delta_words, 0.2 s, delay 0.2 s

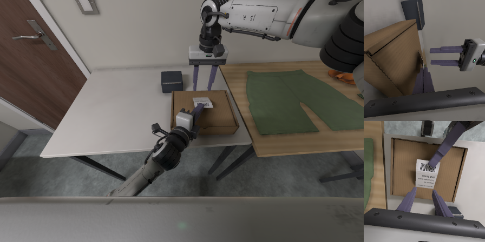R 90 354 438, 0 100 1, -100 0 0, 53. L 78 376 340, 46 19 87, -1 -97 22, 0. Base. Head 0 54. Camera 488, 0 81 58, 100 0 0

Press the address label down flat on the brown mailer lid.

R left 1 down 20 near 7 tipnear 1 close 10 L down 13 near 6 tipaway 0 close 1 B500500500 E499499
